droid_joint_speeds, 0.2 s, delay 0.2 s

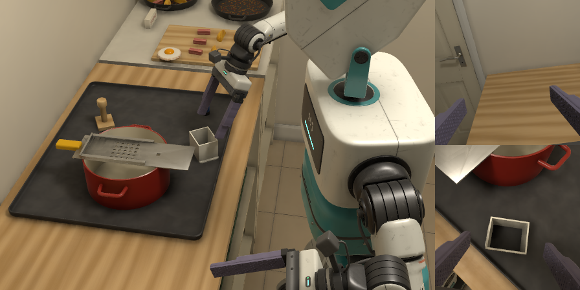R joints 83 105 -81 143 -95 66 19, 339 -340 105, 40 15 -91, 35 -94 0, 112. L joints -10 41 72 144 -95 88 2, 368 408 309, 93 -15 -33, -16 -99 -2, 128. Torso joints 367. Base. Camera 392 948 1054, -4 -78 -62, -100 6 0

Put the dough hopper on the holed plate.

[-0.14, -0.12, -0.15, -0.07, -0.26, -0.19, 0.10, 0.30, 0.00, 0.01, -0.02, 0.00, -0.01, -0.01, 0.00, 0.00, 0.000, 0.000, 0.000, 0.00]
